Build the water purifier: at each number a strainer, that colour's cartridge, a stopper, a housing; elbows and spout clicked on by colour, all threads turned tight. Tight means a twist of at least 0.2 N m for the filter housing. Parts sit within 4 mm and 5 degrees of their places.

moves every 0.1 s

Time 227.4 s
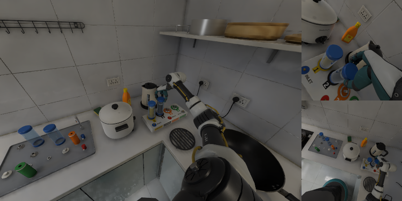C536 R524615416500600500419500558050t516514624i524578625m507579625r490544556l478542550e566585328 E455534

R500500498500524500500
R500500498500535500500
R500500498500540500500
R500500498501545500500
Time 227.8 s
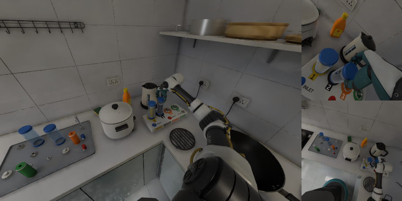C536 R524615416500600500447500585049t515514624i524578625m507579625r490544556l478542550e572585325 E455534

R500500498501550500500
R500500499501553500500
R501500499500555501500
R501500499500556500500
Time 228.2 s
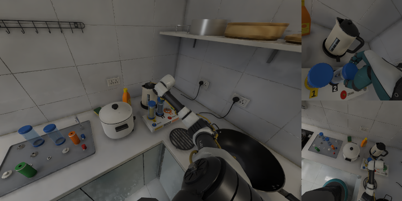C536 R524615416499600501510499599049t516514624i525578625m507579625r490544556l478542550e558598325 E455534

R501500498500556500500
R500500498500556499500
R501500498500556499500
R501500497499553499500
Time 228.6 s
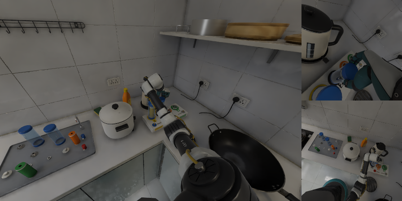C536 R524615416499600501573500568050t516514624i524578625m507579625r490544556l478542550e531601329 E455534

R500500497500548499500
R500500497500544499500
R500500497500538500500
R500500497500531500500
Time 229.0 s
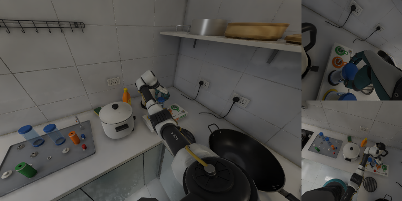C536 R524615416500600501599500516049t516514624i524578625m507579625r490544556l478542550e515588334 E455534

R500500497500520500500
hold
hold
hold
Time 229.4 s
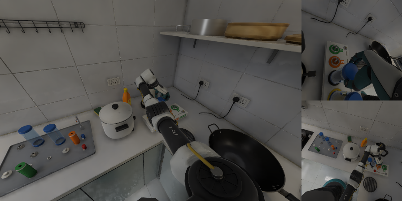C536 R524615416500600501600500499049t516514624i524578625m507579625r490544556l478542550e511580336 E455534

R500499497t502522496i498489498m499489497
Rt501509499i499496500m500496499
R500499497499498500500t500499500i500501500m500501500
R500498497499495500500t500497500i500503500m500503500
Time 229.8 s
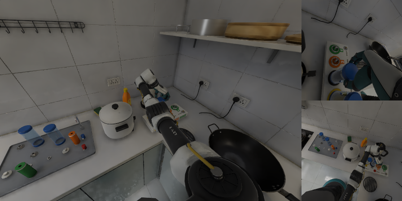C536 R524615416500600501600500501053t516512624i524580625m507580625r490544556l478542550e511580336 E455534

R500498497500486500500t500496500i500504500m500504500
R500498497500476499500
R501498497500465499500
R500496498500459500500m500499500r500498503l501498504
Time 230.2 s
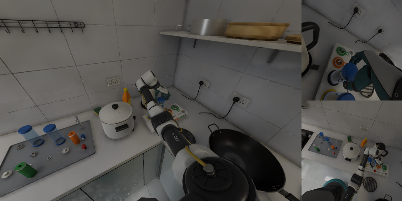C536 R525616416500600500594500534059t516509624i524583625m506584625r490543556l478542551e517592333 E455534

R500496498500454500500t499501500r500499503l500499503
R500496498500448500500r500498506l501498506
R500497498500444500500r500499503l500499503
R500497499500442500500t500501500r500500502l500500502
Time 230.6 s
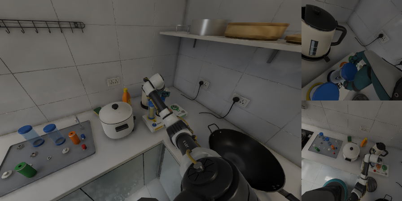C536 R525615416500600500551500586057t515510624i524583625m506582625r490541562l478539556e537602328 E455534

R499496498500441500500m500500501r500498503l500500502
R499496498500441500500
R498496498500444501500r500499503
R499496498500448501500r500500502l501500502
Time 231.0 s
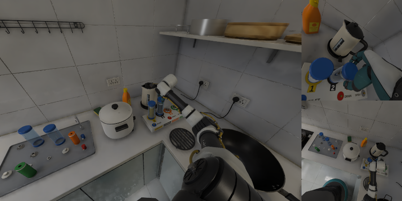C536 R524615415501600500478500597057t515511624i524583625m506583626r490540565l478539558e565593325 E455534

R499496499500452501500
R500496500500454501500m500500499
R501496501499456501500
R501496500500457501500
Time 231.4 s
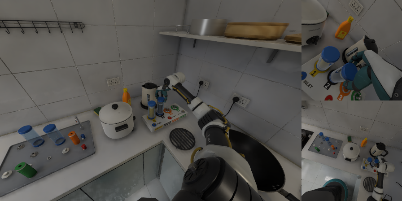C536 R524614416501600500426501568057t515511624i524583625m506583625r490540566l479539559e570584326 E455534

R500497499500458501500
R500498499500462500500
R498498498500475500500
R498498497
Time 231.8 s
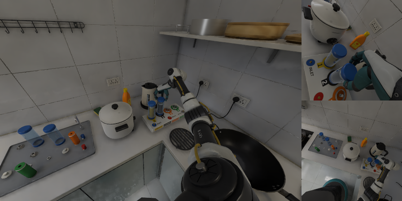C536 R524614416500600500405500531058t515510624i524583625m506583625r490540566l479539559e556583333 E455534

hold
hold
hold
hold
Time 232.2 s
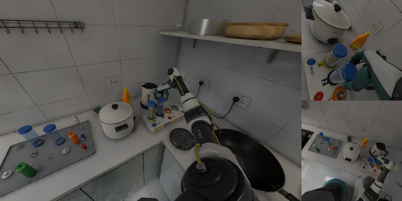C536 R524614416500600500405500531058t515511624i524583625m506583625r490540566l479539559e556583333 E455534

R500498499500493500500t500505500i500495500m500495500
R501498499500486500500
R500498498501482500500t500505500i500495500
R500498498501481500500i499498500m500499500
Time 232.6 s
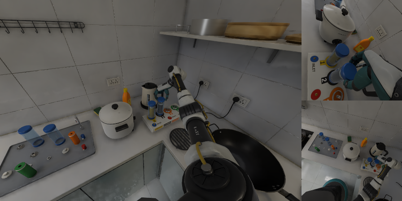C536 R524614416500600501401500514052t516513624i524581626m506580625r490540566l479539559e549580336 E455534

R500498497500483500500t500511499i499495499m500496499r500501498l500500499
R499498496500488500500t500518498i499491499m500492499r500500497l500500497
R499498495500494499500t500520497i499489499m500491498
Rt500521496i499488499m500491498r500500497
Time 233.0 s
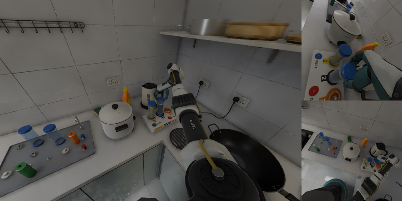C536 R524614416500600500400500500050t516515625i524580625m506579625r490540563l479539557e539570340 E455534

R501498496500503499500t500521496m500490498r500500497l501501498
R501498497500510500500l501501498
R501498496501515500500r500500497l501501498
R500498496501518500500l500500498
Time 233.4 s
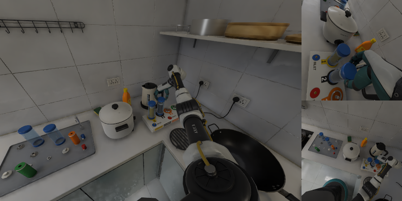C536 R524614416500600501401500513050t514515624i524580626m506579625r490540560l479540554e545577338 E455534

R500498496500524500500
R500498497500531500500r500501498l500500498
R500498497500535500500
R499498497500538500500
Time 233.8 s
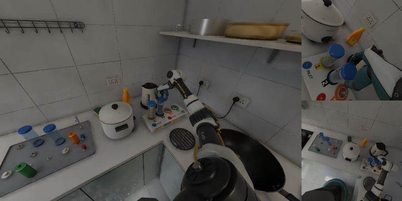C536 R524614416501600500414500551050t513515624i524580626m506579625r490541558l479540552e562584330 E455534

R499498497500541501500t504521497r500501498l500501499
R499498497501543501500
R499499497501545501500
R498499497500546500500t505521497r499502499l500501499
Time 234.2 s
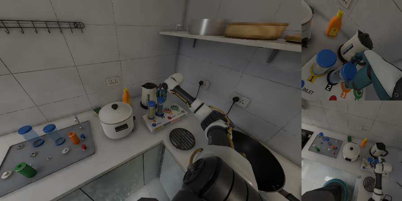C536 R524614416500600501455499589049t513515624i524580626m506579625r490542556l478541551e573584325 E455534

R498499498500550500500
R499498499500554500500
R499498499500556500500
R499498499500557500500
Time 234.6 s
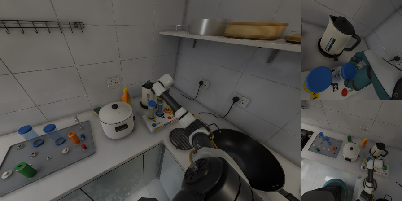C536 R524614416499600500522500597050t514515625i524580626m506579625r490543556l478542551e557598326 E455534

R499498499500558500500
R499498499500558500500
R499498499500555499500
R499498499500552499500t505522496m500491498
